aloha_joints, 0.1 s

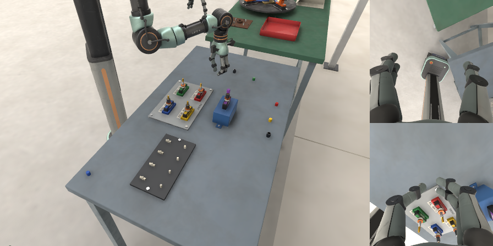R joints -5 10 105 8 -100 76, 396 -290 910, 1 -3 -100, 28 -96 4, 19, tips 0 -19 145, 12 17 147, -12 17 147. L joints 19 4 93 4 -111 108, 509 259 994, 0 0 -100, 31 -95 0, 126, tips 0 75 145, 12 -74 147, -12 -74 147. Torso joints 885. Base. Camera -73 -1148 1512, 24 67 -70, 94 -34 0
[0.329, 0.061, 1.620, 0.061, -1.943, 1.893, 1.00, 0.000, 0.075, 0.145, 0.012, -0.074, 0.147, -0.012, -0.074, 0.147, -0.079, 0.171, 1.834, 0.139, -1.737, 1.330, 0.15, 0.000, -0.019, 0.145, 0.012, 0.017, 0.147, -0.012, 0.017, 0.147, 0.885, 0.000, 0.000, 0.000]

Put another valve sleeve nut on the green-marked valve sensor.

[0.329, 0.062, 1.620, 0.063, -1.943, 1.894, 1.00, 0.000, 0.075, 0.145, 0.012, -0.074, 0.147, -0.012, -0.074, 0.147, 0.060, 0.077, 1.656, 0.062, -1.696, 0.877, 0.16, 0.000, -0.020, 0.146, 0.012, 0.018, 0.147, -0.012, 0.018, 0.147, 0.885, 0.000, 0.000, 0.000]
